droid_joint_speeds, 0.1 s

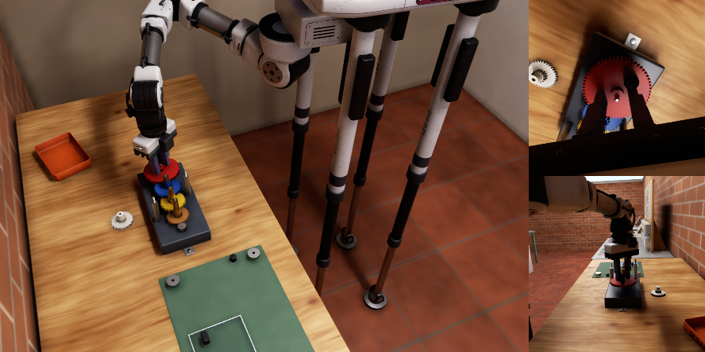R joints 52 103 -90 130 99 -81 123, 596 88 948, 0 0 -100, -71 -71 0, 29. Torso joints 660. Base. Camera 592 1016 1850, -20 -66 -73, -96 28 1

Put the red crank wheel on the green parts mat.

[0.00, 0.00, 0.00, 0.00, 0.00, 0.00, 0.00, 1.00, 0.000, 0.000, 0.000, 0.00]
